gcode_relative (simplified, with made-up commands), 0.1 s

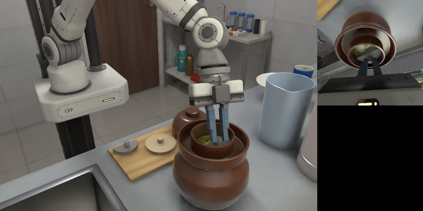R 715 195 989, 40 -16 -90, 36 93 -1, 15. Camera 1068 -143 1336, -77 41 -49, 49 87 -4

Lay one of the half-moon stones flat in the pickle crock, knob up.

G91 G1 X-0.3 Y0.1 Z-0.6 A0.0 B0.0 C0.0 S0.4
